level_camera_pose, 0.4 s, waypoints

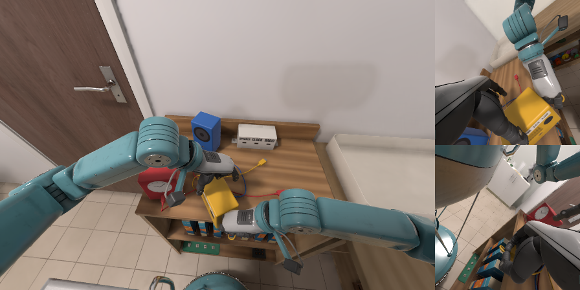R 49 521 126, -1 100 0, -98 -1 22, 0, tips 18 38 107, 19 52 109, 7 45 62. L 2 408 217, 0 100 -1, -92 -1 -39, 61, tips 15 5 125, 15 -99 125, 6 -43 74. Base. Head 6 49. Camera 543, 0 75 66, 100 0 0
R512630282499600500402499522000t500500500i500500500m500500500 L500602304500600499408499461061t500500500i500500500m500500500 B500500500 E500500

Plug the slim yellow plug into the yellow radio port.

Rt502511494i503488491m500500499 L500611304499600499410499456061 E499500
